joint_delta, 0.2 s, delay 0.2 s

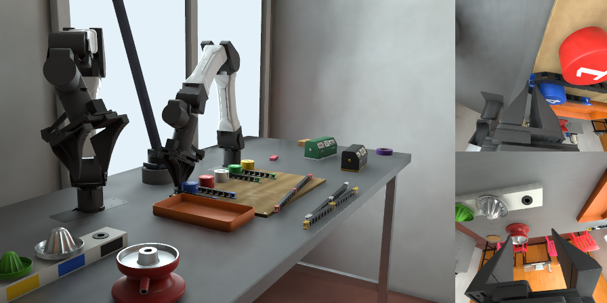R joints -44 -16 110 67 67 -50, 262 -448 153, 48 7 -87, -16 99 -1, 75. L joints 75 13 114 28 86 -8, 149 -64 14, 4 -43 -90, 100 10 0, 9. Camera 1040 -1027 388, -59 78 -20, 80 60 1

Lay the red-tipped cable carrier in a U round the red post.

L501500500501496500515
